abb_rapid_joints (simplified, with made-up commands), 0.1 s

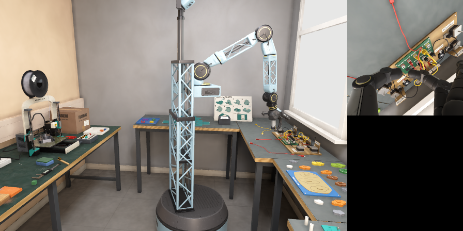R joints 23 54 4 121 -31 -17 -23, 657 -155 135, 40 7 -91, 77 52 38, 12, tips 0 -19 157, 30 124 157, 0 17 160, -30 125 157. Torso joints 739. Base. Camera -506 -1774 635, 19 96 -21, 98 -19 0
MoveAbsJ [23.5,53.5,4.3,120.8,-30.7,-17.4,-22.9], v10, fine, tool0;
g_MoveTo 12.2;
Set_thumb [0.0,-18.6,157.5];
Set_index [30.3,124.0,157.2];
Set_middle [0.0,17.0,159.7];
Set_ring [-30.3,124.7,156.7];
Set_torso [738.6];
Set_base [0.0,0.0,0.0];

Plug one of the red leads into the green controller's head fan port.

MoveAbsJ [33.0,53.9,14.6,119.1,-34.9,-6.4,-9.9], v500, fine, tool0;
g_MoveTo 12.5;
Set_thumb [0.0,-18.9,157.6];
Set_index [30.3,124.3,156.9];
Set_middle [0.0,16.7,159.7];
Set_ring [-30.3,124.3,157.1];
